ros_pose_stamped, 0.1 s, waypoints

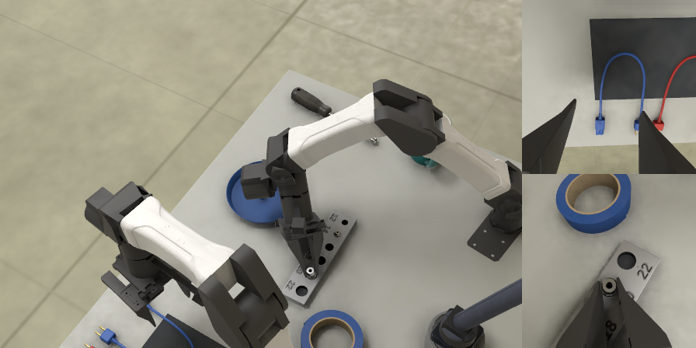R 286 48 28, -53 41 -74, 61 79 0, 19. L 398 298 119, -2 3 -100, 8 100 3, 75. Camera -162 613 1282, 43 -43 -80, -76 -65 -6
right_pose: {position: {x: 0.2862, y: 0.0477, z: 0.0277}, orientation: {x: -0.302, y: -0.884, z: -0.116, w: 0.338}}
right_gripper: {position: 0.0190}
left_pose: {position: {x: 0.3984, y: 0.2977, z: 0.1193}, orientation: {x: -0.040, y: -0.999, z: -0.013, w: 0.010}}
left_gripper: {position: 0.0750}

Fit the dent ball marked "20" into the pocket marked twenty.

right_pose: {position: {x: 0.2856, y: 0.0475, z: 0.0282}, orientation: {x: -0.299, y: -0.890, z: -0.109, w: 0.327}}
right_gripper: {position: 0.0168}
left_pose: {position: {x: 0.3985, y: 0.2973, z: 0.1193}, orientation: {x: -0.040, y: -0.999, z: -0.013, w: 0.010}}
